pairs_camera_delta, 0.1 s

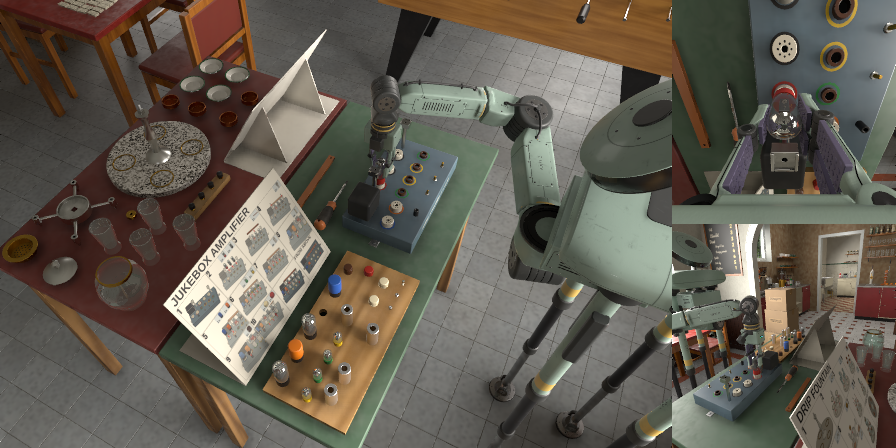R 123 -161 1472, 2 61 79, 89 36 -29, 31. Base. Camera 1189, -2 -61 -79

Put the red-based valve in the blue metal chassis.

position x=+0 y=+3 z=+4 grip=-12 | base forward=+0 left=+0 turn_left=+0.0
